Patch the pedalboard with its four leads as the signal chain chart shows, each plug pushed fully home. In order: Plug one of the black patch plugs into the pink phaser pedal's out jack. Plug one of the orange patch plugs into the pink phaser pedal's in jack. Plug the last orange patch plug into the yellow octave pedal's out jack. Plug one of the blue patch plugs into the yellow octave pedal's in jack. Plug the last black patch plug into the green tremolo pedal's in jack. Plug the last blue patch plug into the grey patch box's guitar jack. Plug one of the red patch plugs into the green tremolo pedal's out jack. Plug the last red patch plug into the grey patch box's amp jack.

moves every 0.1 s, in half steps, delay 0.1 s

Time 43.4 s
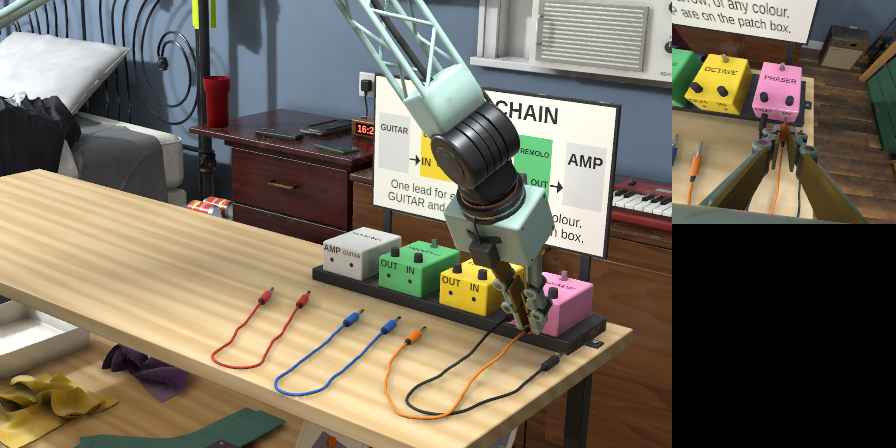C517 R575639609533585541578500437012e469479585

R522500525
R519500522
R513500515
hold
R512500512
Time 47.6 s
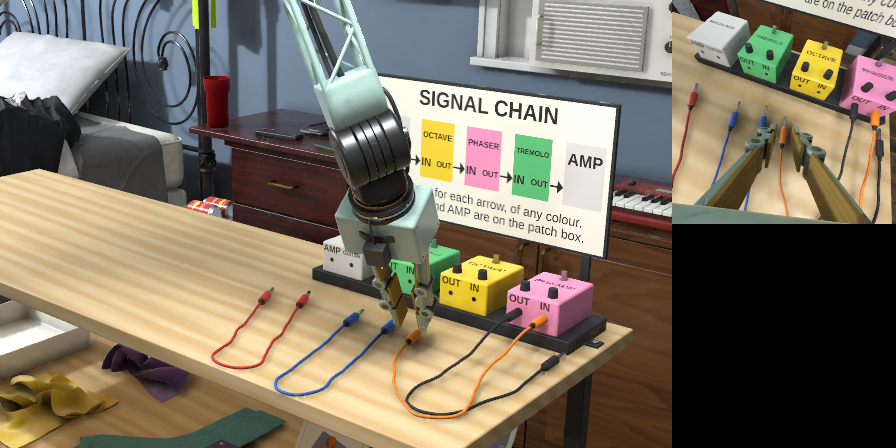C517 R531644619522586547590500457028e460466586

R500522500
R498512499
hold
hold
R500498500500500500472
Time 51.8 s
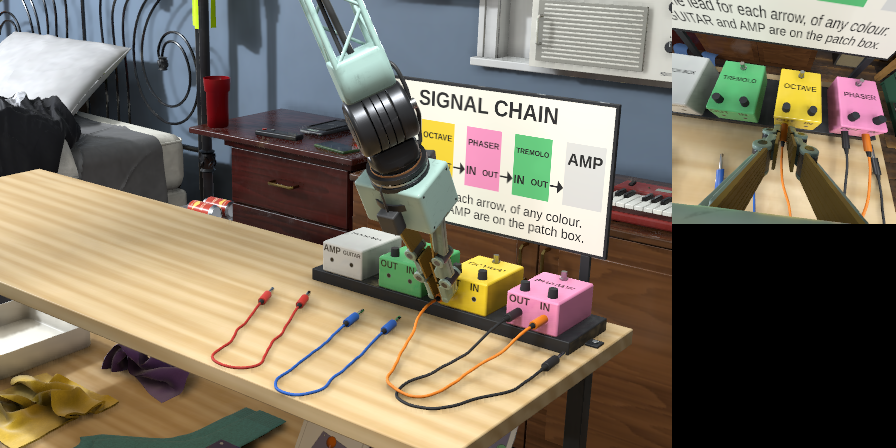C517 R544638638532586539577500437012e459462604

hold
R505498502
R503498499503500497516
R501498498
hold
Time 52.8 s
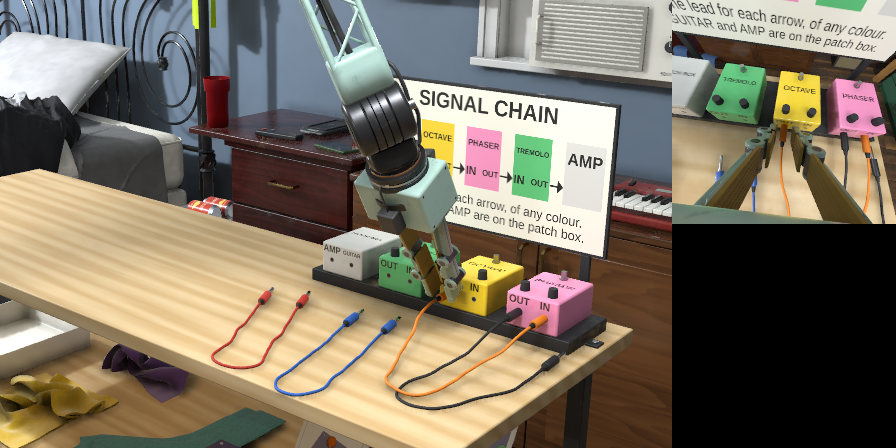C517 R544636637533586540577500437028e457460603

R465460480499492502500
R442470472499486502500
R429480468500478500500
R428490470502474501500
R437494474501474503500
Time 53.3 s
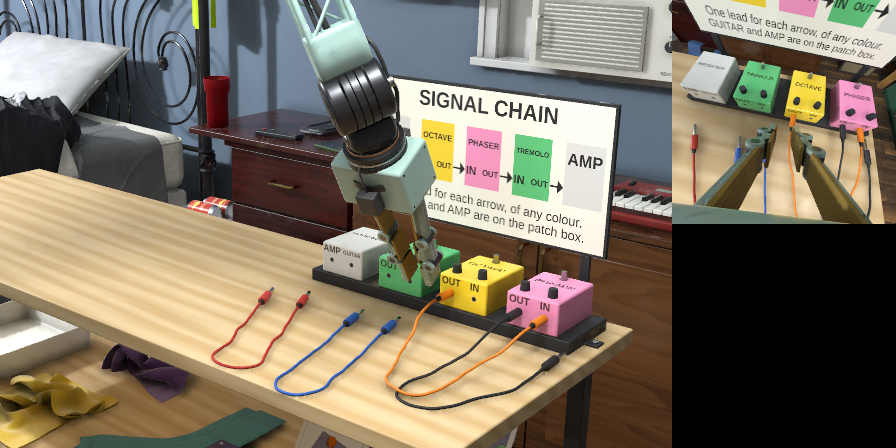C517 R530628630529586543585498447028e449451596

R454506486500482504500
R469514497
R488518503
R499516506
R501512507
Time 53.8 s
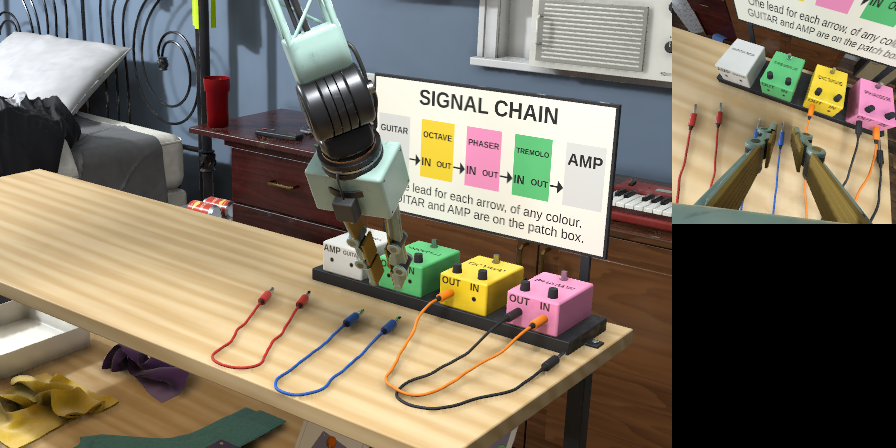C517 R522630628524586546589499455028e450452594

R500506504
hold
hold
hold
R501514498
R501530498
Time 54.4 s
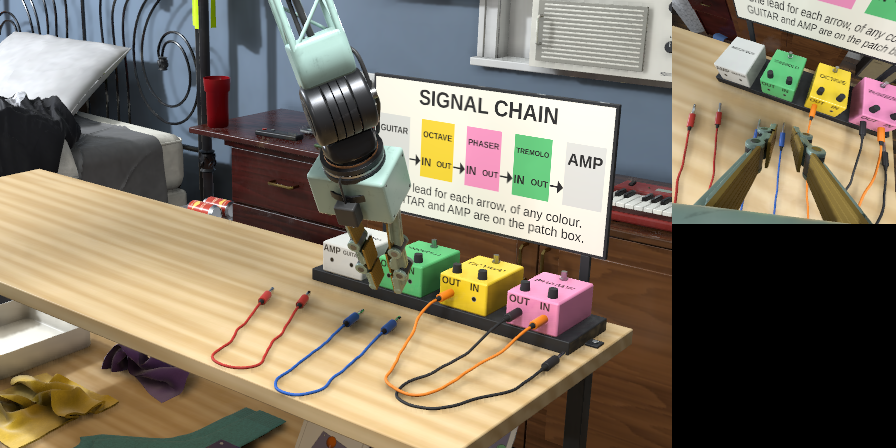C517 R522631629523586546590500456028e451453594

R501548498500498500500
R501558498
R501556498
R500546500
R498530499
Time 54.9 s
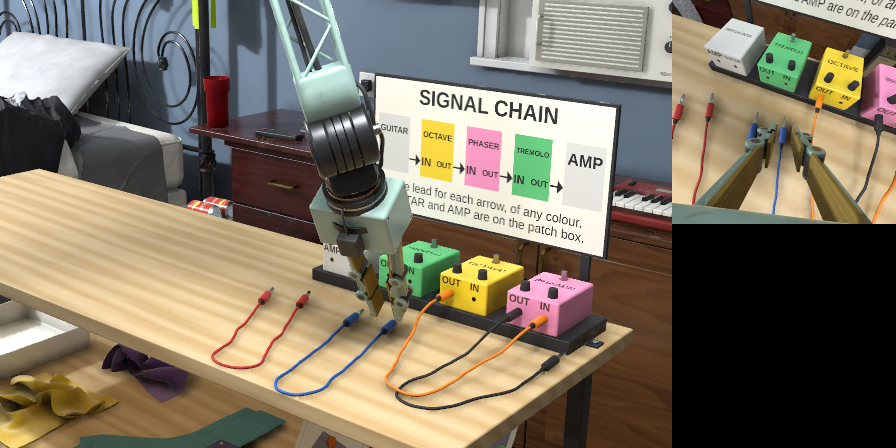C517 R522644629522586546590500457028e458462593

R500522500
R500510500
hold
hold
R500500500500500500472
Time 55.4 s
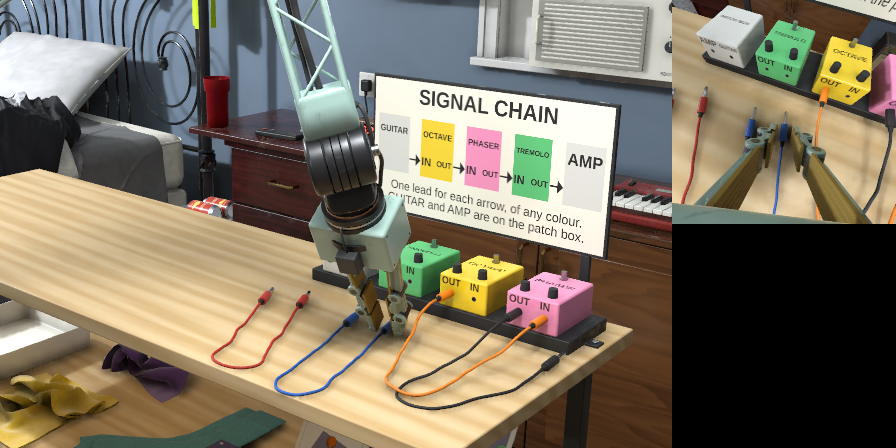C517 R522649629522586546590500456028e461466593

hold
hold
hold
hold
hold
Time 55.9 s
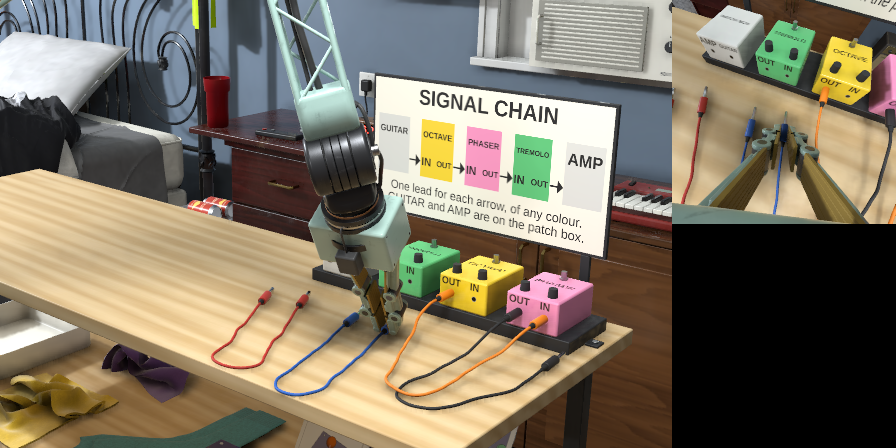C517 R522649629522586546590500456012e461466593

hold
hold
R500486500
R500468500
R505444498500502500500
R516430494500506500500
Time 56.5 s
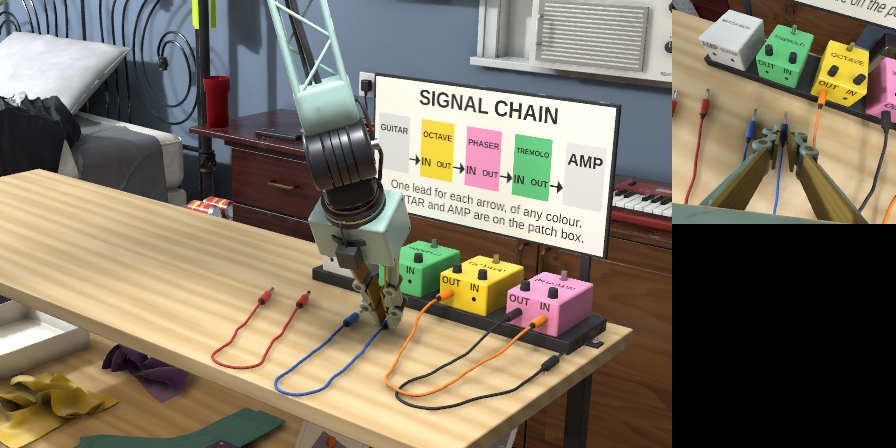C517 R522644629523586546590500456012e457461593

R536434483499514502500
R559452472499522502500
R573480465502526501500
R575502466501526498500
R561526477500518496500
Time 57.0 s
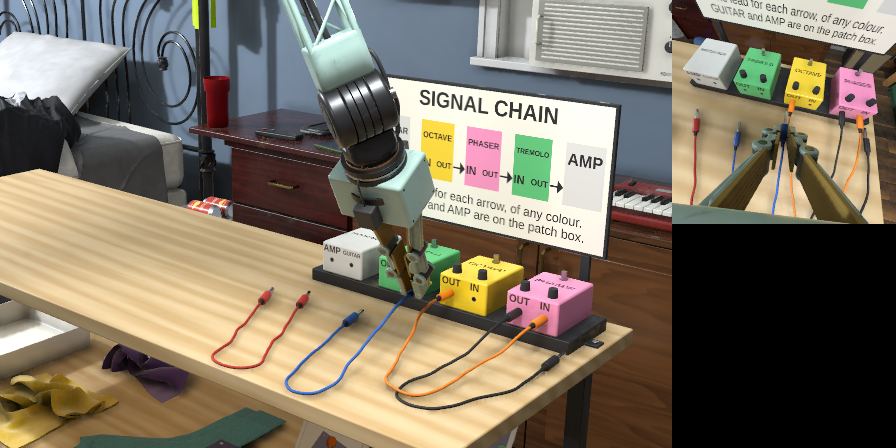C517 R536632622529586542581502441012e454457592

R543536493
R528530506
R520518514
R513508515
R509502513
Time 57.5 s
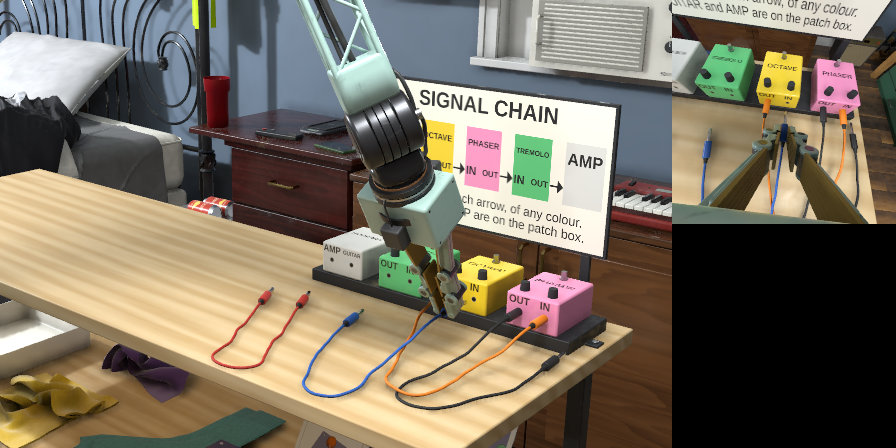C517 R545639622532586540578500437012e459464593

R506500507
R503500503
hold
hold
hold
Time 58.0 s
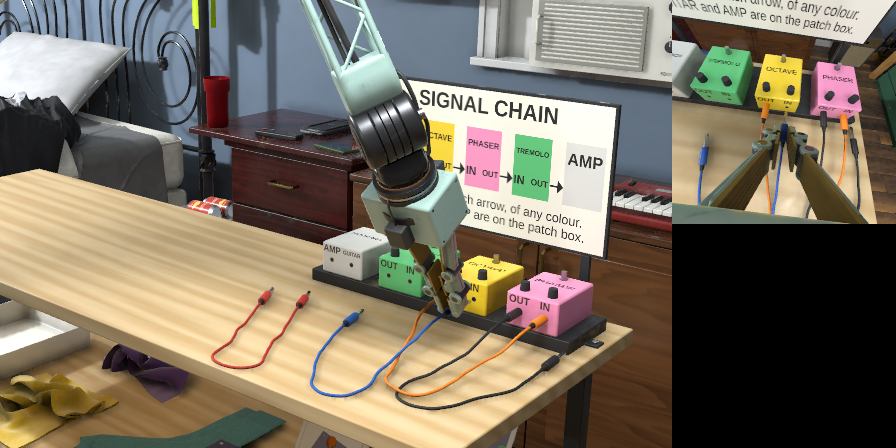C517 R546639623533586540578500437012e460464594

R505500504
R509500509
R510500511
R510498511
R511498514
R513500519
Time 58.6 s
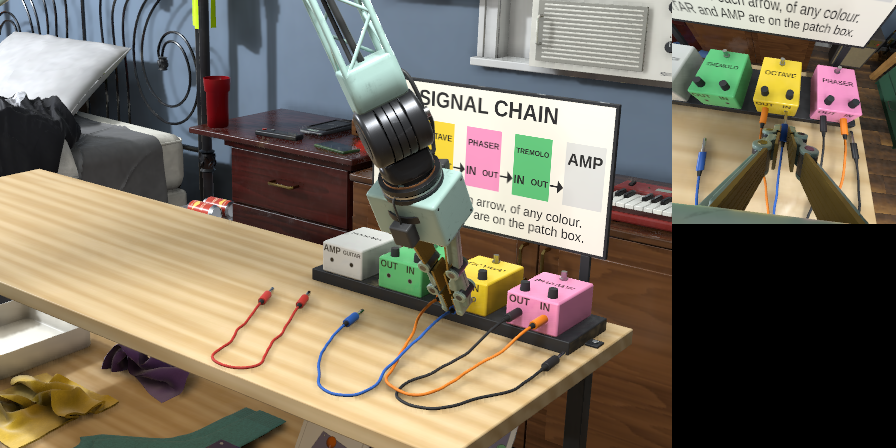C517 R548639626532586540578500437012e460465596

R519498522
R518498519
R518498519
R518498519
R518500519
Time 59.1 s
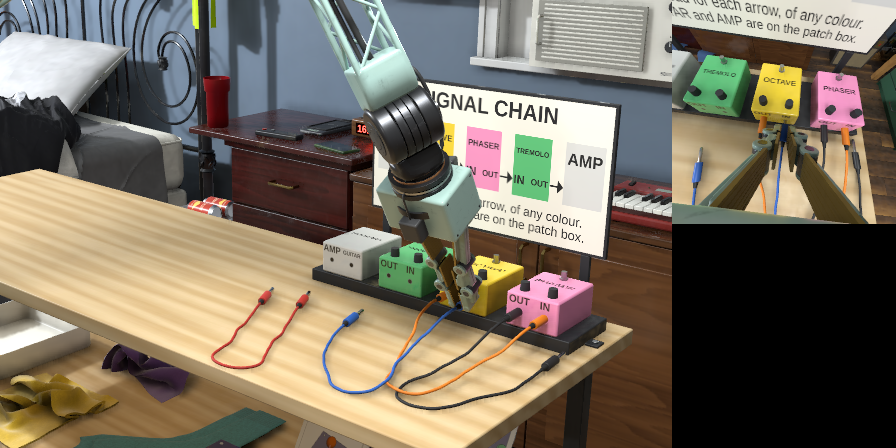C517 R552639630531586539578500437012e461466599

R514500513
R509498509
hold
hold
R505498502
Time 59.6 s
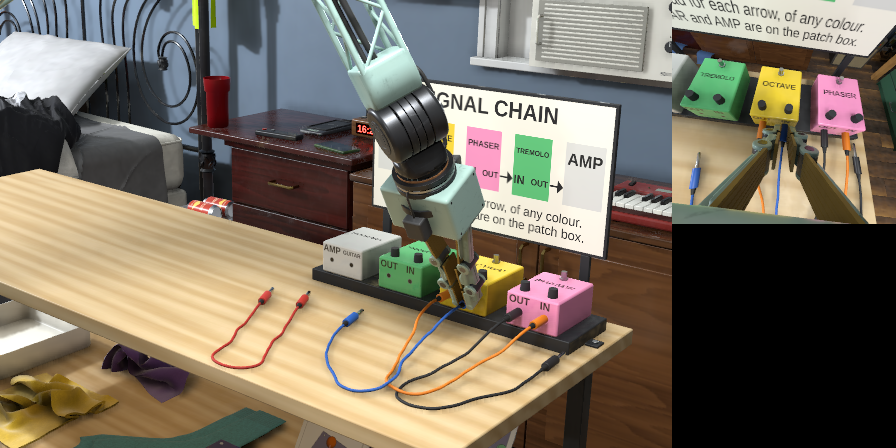C517 R553639631532587539578500437012e462467600

R501498498503500497516
hold
hold
hold
R499498497
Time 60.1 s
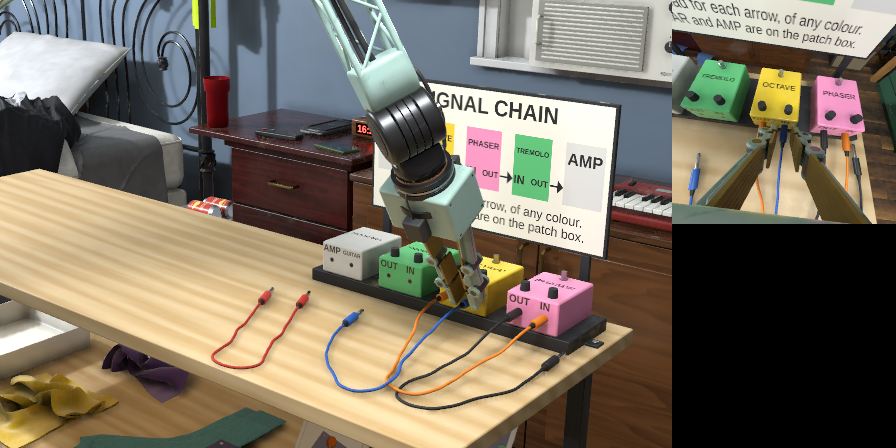C517 R553638631533586540578500437028e462466599

R495486496
R496472489
R503458469
R516456446
R534466425500498500500
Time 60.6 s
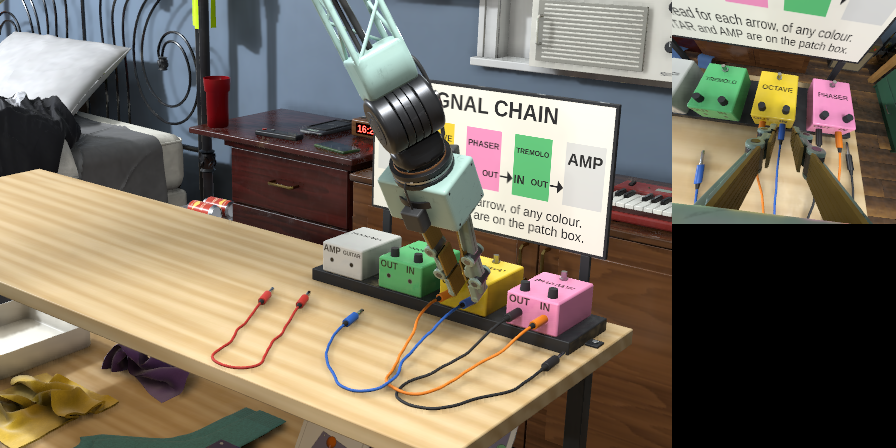C517 R553631626533586540577499437028e458462595

R550478417502496501500
R560490415
R567494419501498498500
R569498426502498496500
R568502432
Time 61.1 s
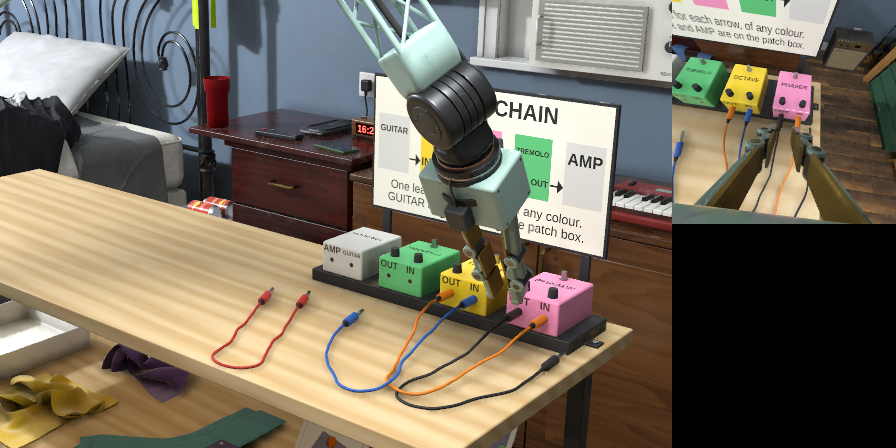C517 R568627604531585542579501439028e462470581

R554510454
R540518479
R525518498
R512516508
R503508508
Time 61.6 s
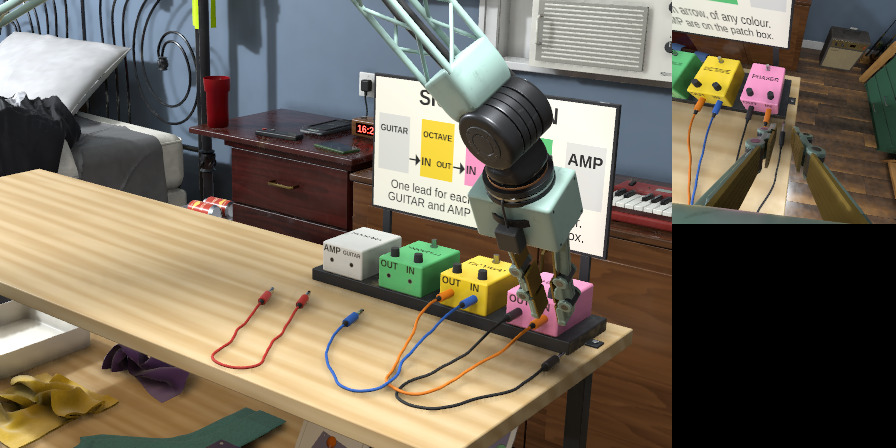C517 R579630596531585542580501440028e467479577

R502506505499500497500
hold
hold
hold
R500512500500500500495
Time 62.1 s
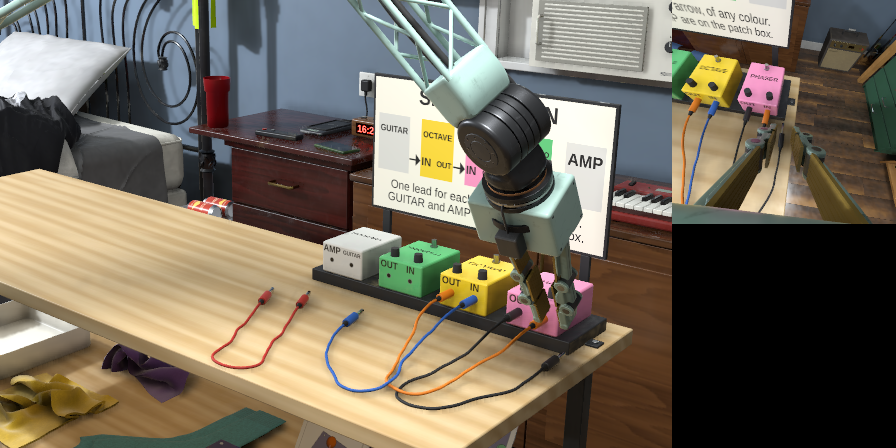C517 R580631597532585542580500440028e467479577

R498530499
R498550499
R498560499500498500500
R500556500
R500546500
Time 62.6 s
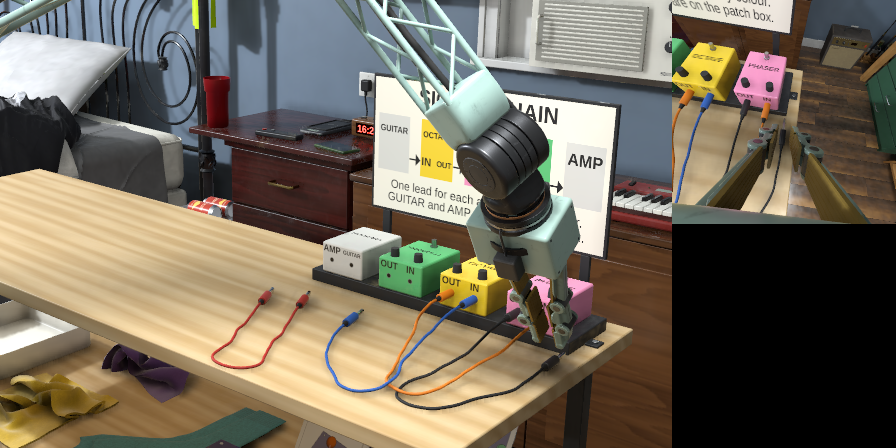C517 R579641597531585542580500440023e471486576

R500532500
R500522500
R500510500
hold
hold
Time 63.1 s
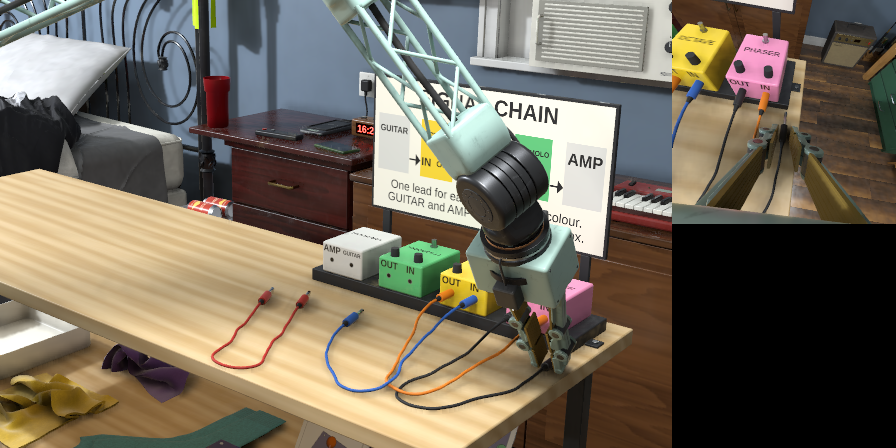C517 R580649597531585543580500440023e474491576

R498500499500500500477
hold
R500500500
hold
hold
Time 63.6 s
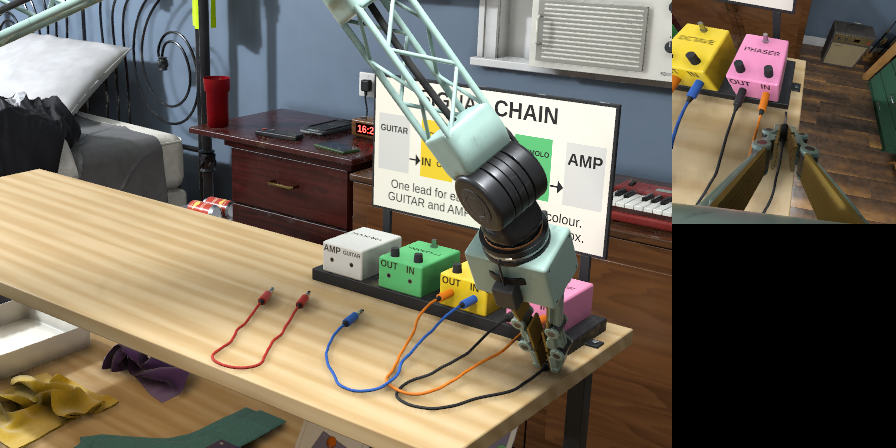C517 R579649596531585543580500440013e473491576

hold
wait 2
R497486497
R492468494
R475448497
R461438504500500500500
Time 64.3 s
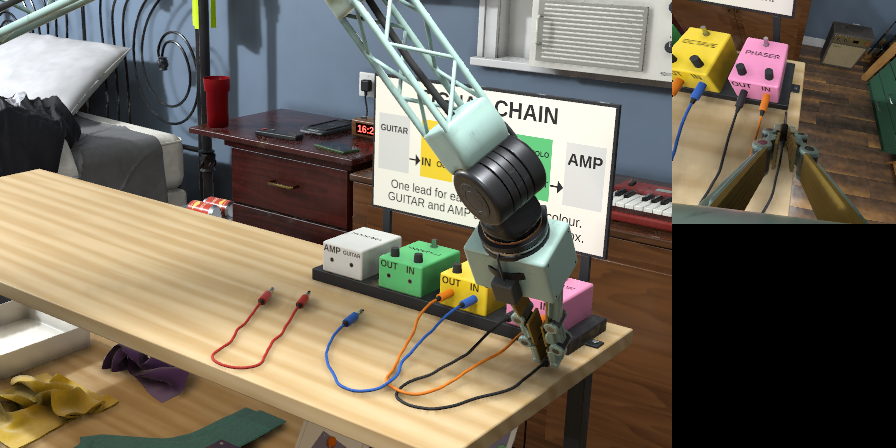C517 R578644596532585542580500440012e470485576

R442438518
R429446532
R423468549500500504500
R420486561500500504500
R421498568500500504500
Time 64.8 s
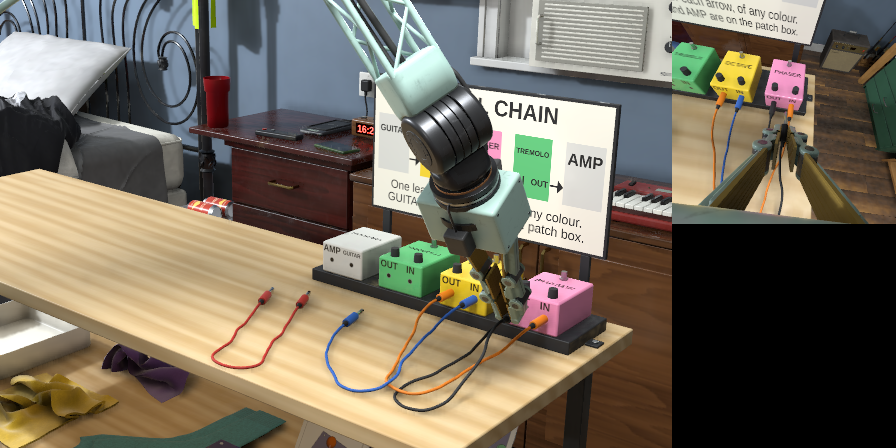C517 R560631604534584541579498438012e459465582

R421500568
R421500568
R422502570503500503500
R420502569
R421502568501500503500
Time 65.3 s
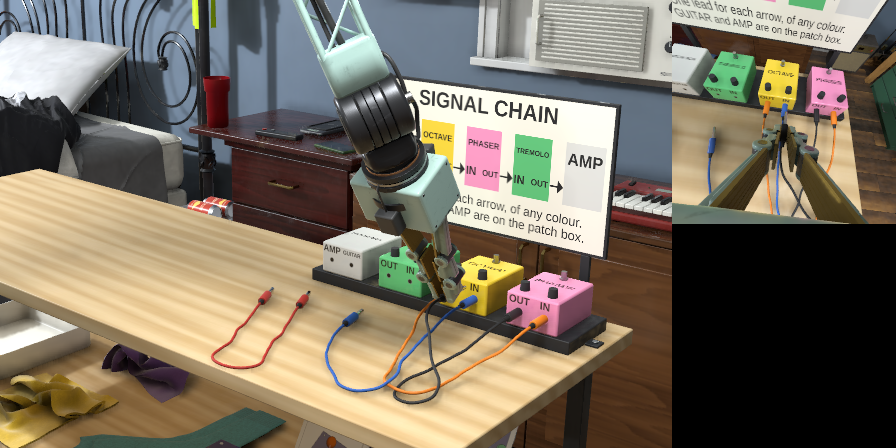C517 R541631620535584541578499437012e454457591

R426510567
R432520564
R449530549
R466534537
R485528528
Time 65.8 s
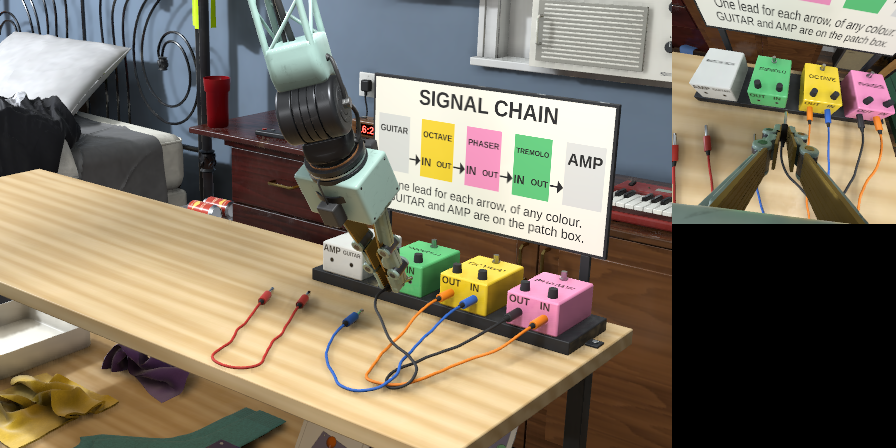C517 R521636637535585540577499437012e452454604

R498516523501500503500
R505506518
R508502512
R507500508
hold
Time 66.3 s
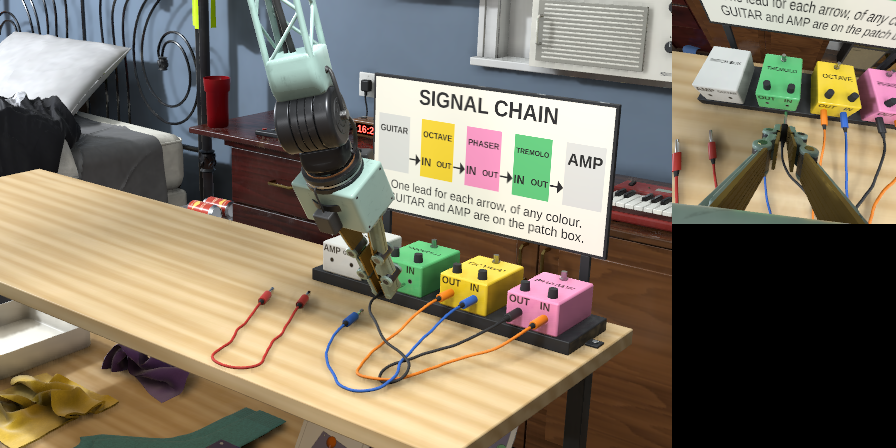C517 R521639642533585541577500437012e453456607

hold
hold
hold
R502500501
hold
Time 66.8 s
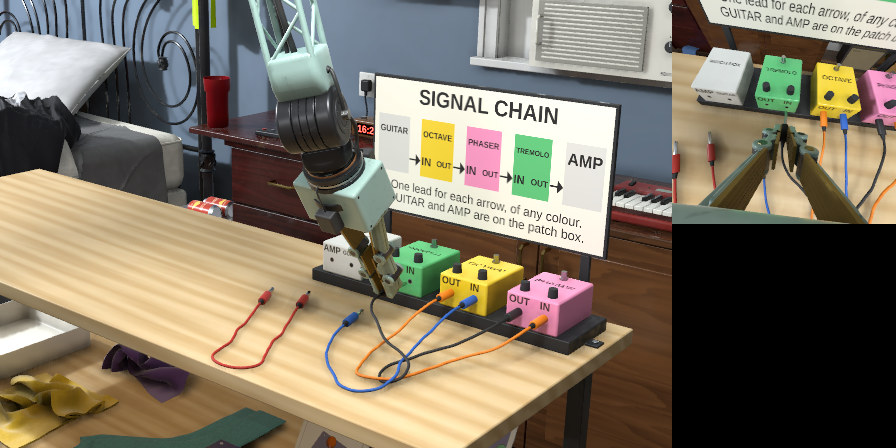C517 R522639643533585541577500437012e454456607

hold
hold
hold
R502498505
R507498510
R508500510
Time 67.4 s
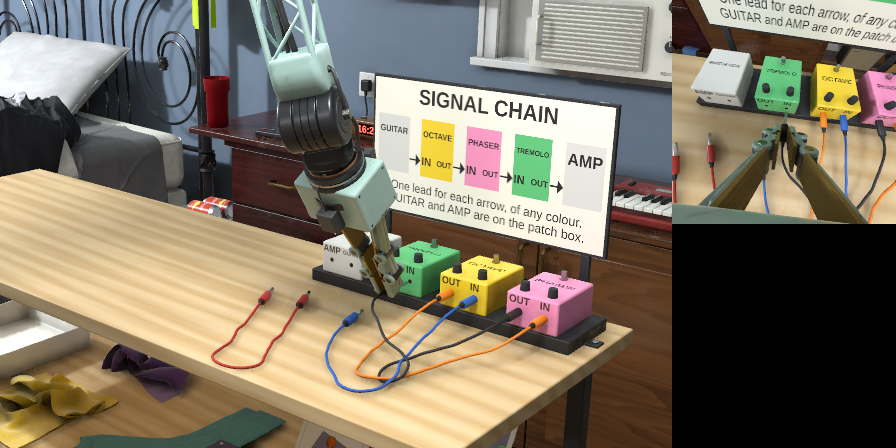C517 R523638644533585541577500437012e454456608

R510500511
R513498515
R514500517
R515500520
R515500520
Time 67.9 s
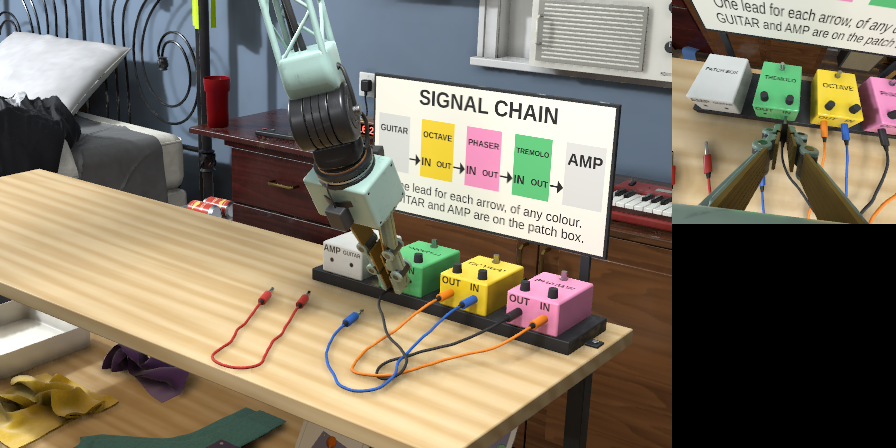C517 R526639648533585541578500437012e454457611

R517500521501500498500
R517498521
R518498519
R512498512
R509498509
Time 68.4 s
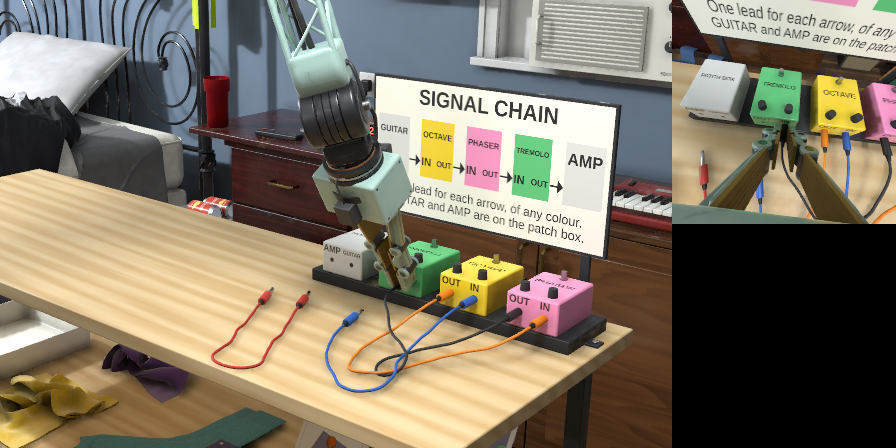C517 R528639651532586540578500437012e455458614

hold
hold
R505498504
R502498501503500497516
R500498500
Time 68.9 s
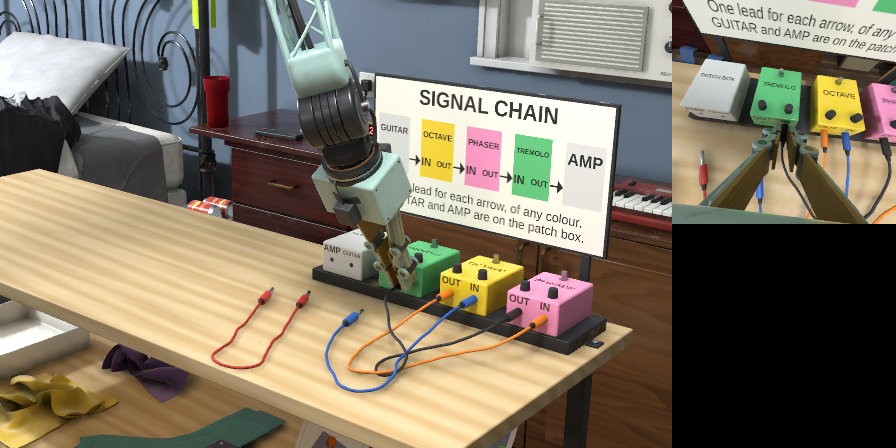C517 R528639651533585540577500437012e455458613

hold
hold
R501498498
R497488497
R493474492
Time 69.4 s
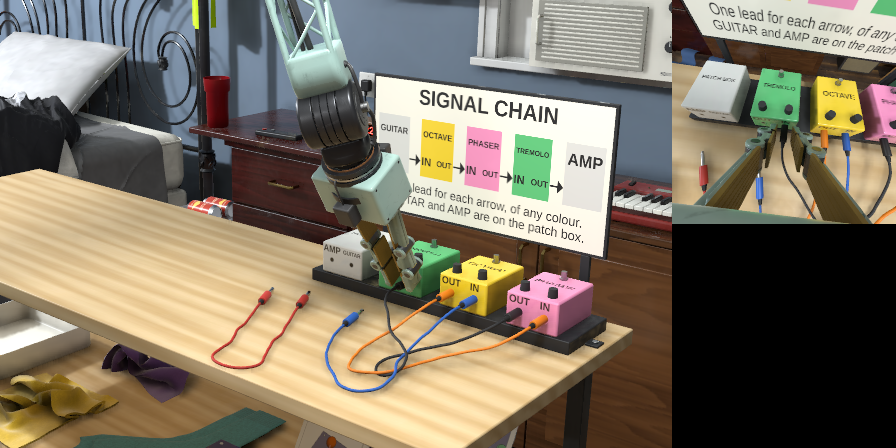C517 R528638651533585541578500437028e455458613

R480462482498496499500
R467462472497492501500
R446470458498484504500
R431482449496478505500
R429490448496474505500
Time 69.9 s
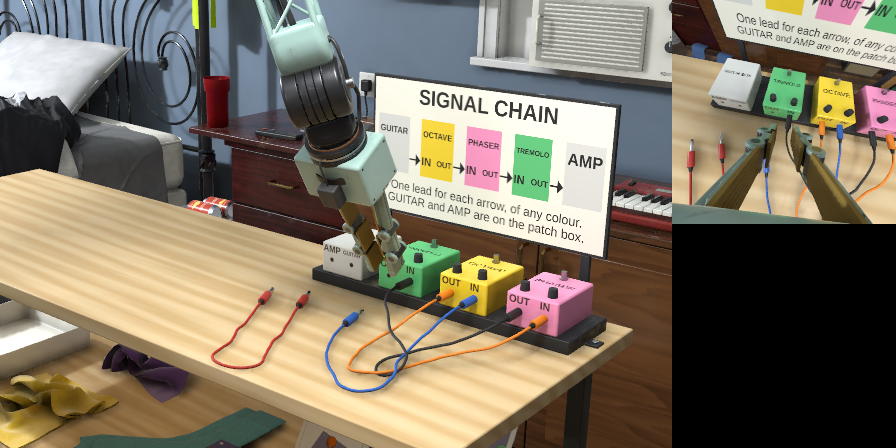C517 R519629643530586542582499443028e448449608

R437494459498476505500
R455504473498484505500
R471512487498492504500
R487520501498496504500
R498518505
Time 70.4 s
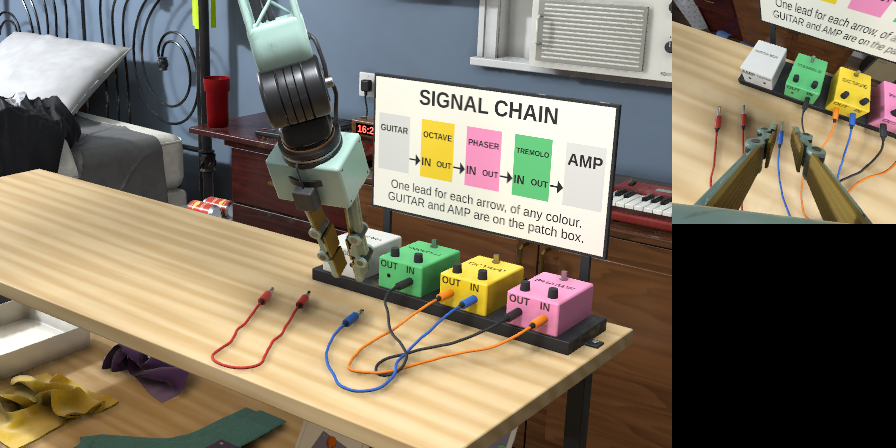C517 R506630635522587544590499456028e445446600

R501512507
hold
hold
hold
hold
R502514501
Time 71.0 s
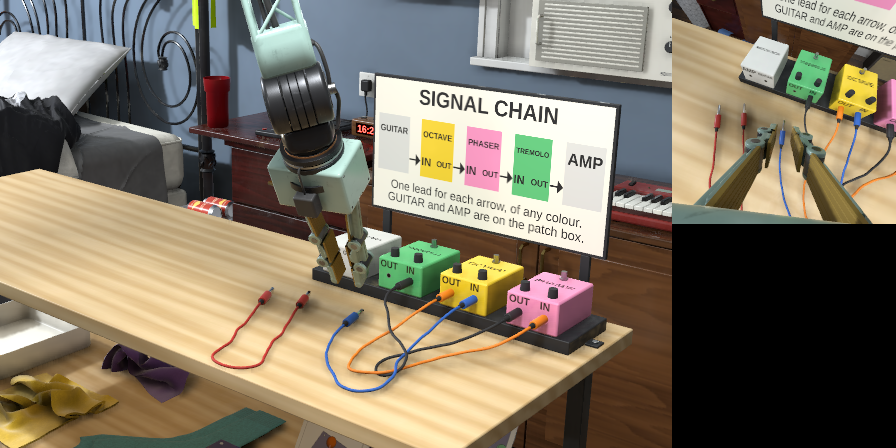C517 R507631636522587544590500456028e446447600

R502530501
R502550501500498500500
R500558500
R500556500
R500544500
